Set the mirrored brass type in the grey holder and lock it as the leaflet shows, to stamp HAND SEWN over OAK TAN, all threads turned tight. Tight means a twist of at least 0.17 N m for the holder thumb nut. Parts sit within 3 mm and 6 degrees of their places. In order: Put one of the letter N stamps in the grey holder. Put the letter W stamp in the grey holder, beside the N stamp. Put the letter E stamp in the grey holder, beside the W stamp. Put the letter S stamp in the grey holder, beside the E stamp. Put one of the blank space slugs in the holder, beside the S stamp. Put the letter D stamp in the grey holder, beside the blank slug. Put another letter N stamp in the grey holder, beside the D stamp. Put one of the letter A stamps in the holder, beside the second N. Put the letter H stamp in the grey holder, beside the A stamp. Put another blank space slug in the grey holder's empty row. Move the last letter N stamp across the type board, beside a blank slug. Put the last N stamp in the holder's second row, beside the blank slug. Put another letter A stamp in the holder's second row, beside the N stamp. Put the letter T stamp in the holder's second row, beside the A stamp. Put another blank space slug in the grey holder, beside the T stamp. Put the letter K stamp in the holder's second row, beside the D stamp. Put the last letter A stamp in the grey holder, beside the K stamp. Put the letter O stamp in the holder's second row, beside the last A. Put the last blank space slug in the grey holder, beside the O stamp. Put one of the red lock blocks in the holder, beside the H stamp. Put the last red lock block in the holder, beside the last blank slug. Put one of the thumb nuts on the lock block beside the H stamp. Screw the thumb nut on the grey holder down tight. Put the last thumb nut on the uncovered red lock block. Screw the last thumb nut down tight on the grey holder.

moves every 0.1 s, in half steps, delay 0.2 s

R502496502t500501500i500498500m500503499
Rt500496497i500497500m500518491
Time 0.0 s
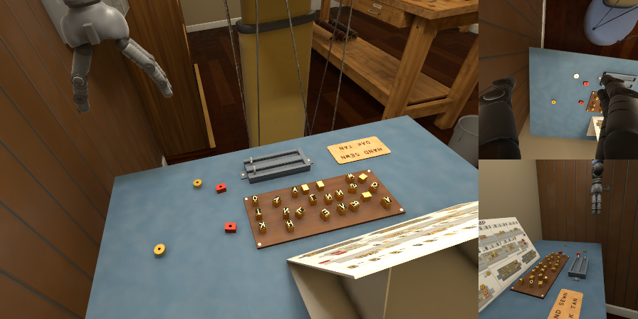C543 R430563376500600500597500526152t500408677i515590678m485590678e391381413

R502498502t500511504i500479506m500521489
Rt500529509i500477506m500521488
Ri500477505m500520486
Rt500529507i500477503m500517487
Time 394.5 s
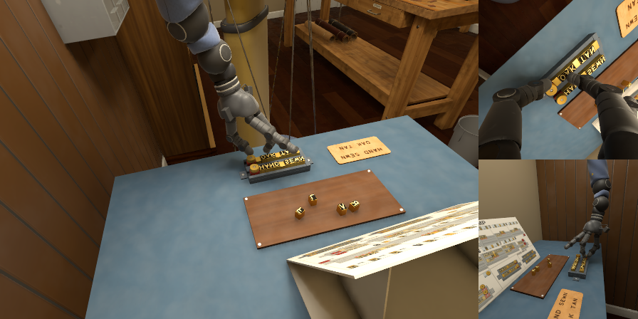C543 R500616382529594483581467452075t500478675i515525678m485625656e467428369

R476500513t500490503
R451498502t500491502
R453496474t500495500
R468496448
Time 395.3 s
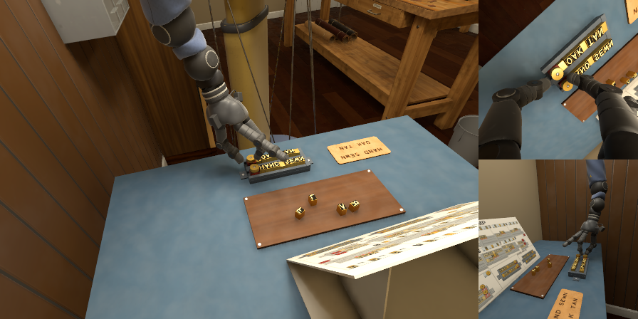C543 R493616375530594483581466453079t500474677i515525678m485625656e467427370

R506496517
R494498517
R493498521t500502500
R497498524t500503499
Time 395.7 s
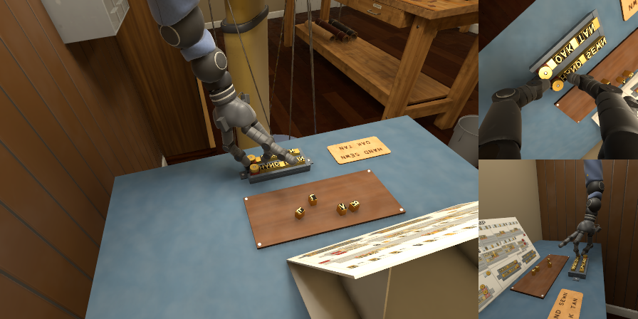C543 R496616373529594482581466453079t500474677i515525678m485625656e466426370

R501498524t500504499
R505498525t500505498
R509498523t500506498
R512498520t500508498
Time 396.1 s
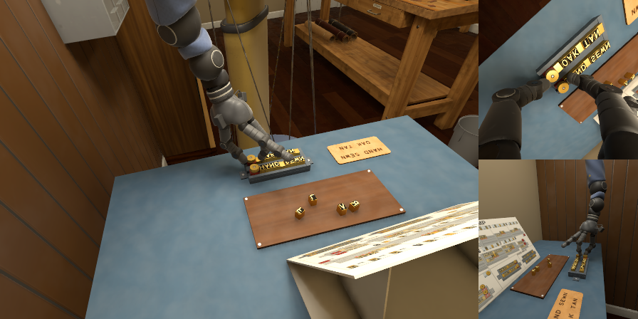C543 R495616376529594482582466453079t500474677i515525678m485625656e466427370

R516498516t500509497
R520498515t500510497
R523498511t500511497
R522498505t500511497
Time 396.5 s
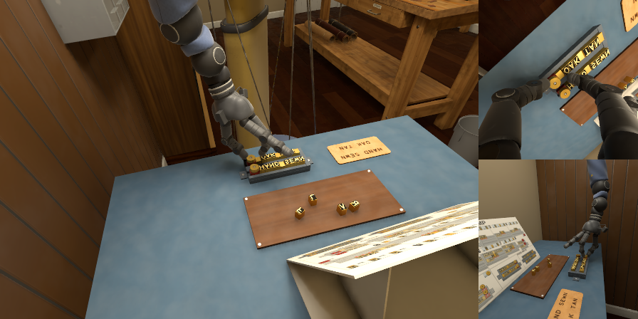C543 R496616380529594483581466453079t500474676i515525678m485625656e467428370

R522498499t500511497
R523498497t500509498
R516500504t500505499
R502500514t500496502
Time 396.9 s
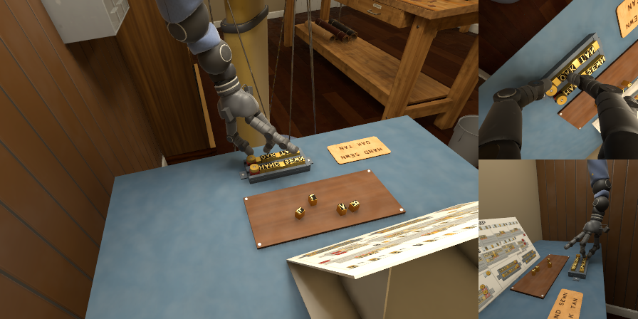C543 R500616382529594483581466452074t500478675i515525678m485625656e467428369

R476500515t500490503
R453496506500496500500
R457496493502472504500
R474496481505446511500
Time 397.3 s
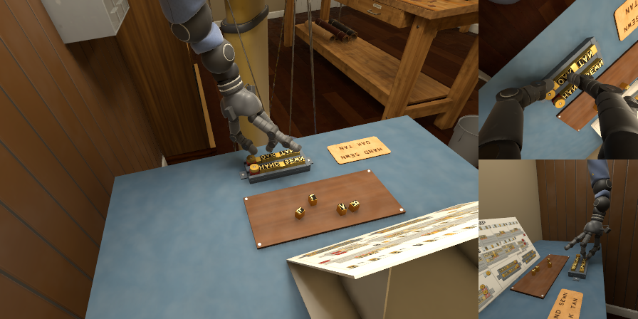C543 R499616384529594483581466452073t500479676i515525678m485625656e467429369

R493498473506432521500
R507498475505432529500
R516496482502440532500
R520492488500450532500
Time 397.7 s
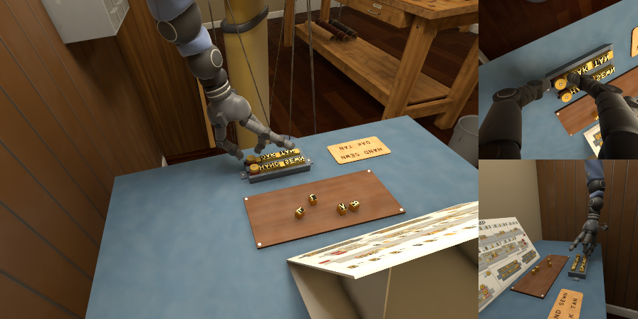C543 R493616381525597494595474482078t500474677i515525678m485625656e469424370

R513492495499468522500
R506494501
R502496502500496502500
hold
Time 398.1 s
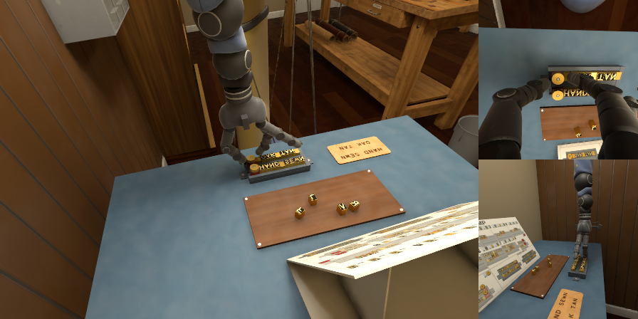C543 R495616378506600501598494517079t500474677i515525678m485625656e472421369

hold
hold
hold
hold
R500498502
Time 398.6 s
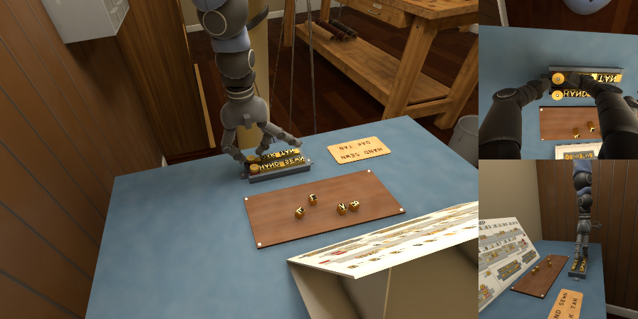C543 R496616378505600501598495519079t500474677i515525678m485625656e472421369

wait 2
R500498502t500511500i500490500
Rt500512500i500488500
Ri500487499
Ri500490499
Rt500505499i500493498
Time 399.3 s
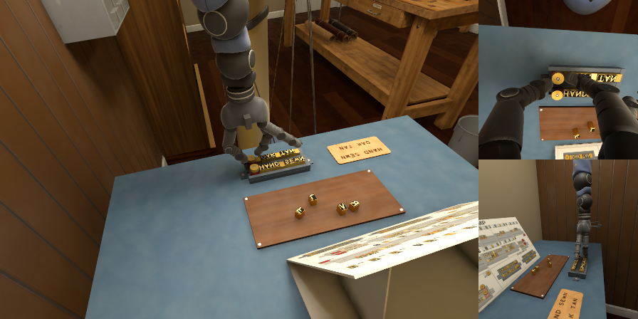C543 R496616378505600501598495519068t500481677i515518678m485625656e472421369

Rt500507498i500489497
Rt500508498i500486495
Rt500506498i500482493
Rt500504498i500480491
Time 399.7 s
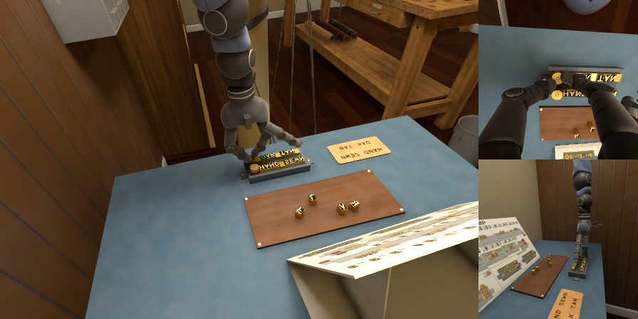C543 R496616378505600501598495519060t500486677i515513678m485625656e472421369

Rt500502498
Rt500501498
hold
R496500502500502500500
R494506501500516502500t500500501i500497498
